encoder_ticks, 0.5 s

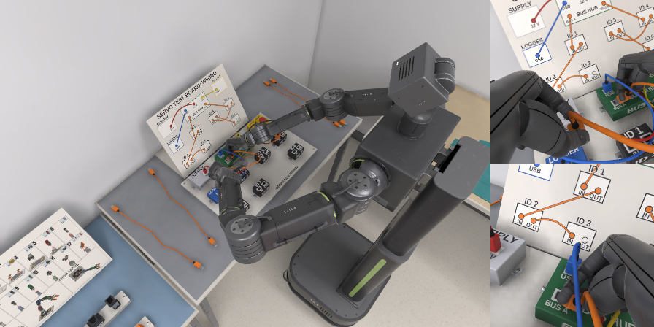R joints 61 -6 -94 46 33 -32 92, 602 154 843, 1 48 -88, 100 -2 1, 0, tips -3 46 95, 18 26 95, 5 39 53, -9 36 47, -18 35 43. L joints 87 69 -117 108 51 -20 74, 514 256 939, 3 -43 -90, -100 -2 -2, 1, tips 14 -29 104, 13 -49 106, 6 -38 53, -9 -36 47, -18 -35 43. Torso joints 790. Base. Camera -21 725 2067, 37 -40 -84, -75 -66 -2
2739,1982,982,2575,2421,1679,3091,0,-3,46,95,18,26,95,5,39,53,-9,36,47,-18,35,43,3043,2836,714,3274,2625,1817,2889,1,14,-29,104,13,-49,106,6,-38,53,-9,-36,47,-18,-35,43,790,0,0,2048

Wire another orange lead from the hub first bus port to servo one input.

2731,1968,979,2548,2423,1693,3085,0,14,60,90,18,24,93,5,38,52,-9,36,46,-18,35,43,3045,2836,712,3273,2630,1819,2885,1,16,-48,97,17,-29,96,6,-38,52,-9,-36,47,-18,-35,43,790,0,0,2048
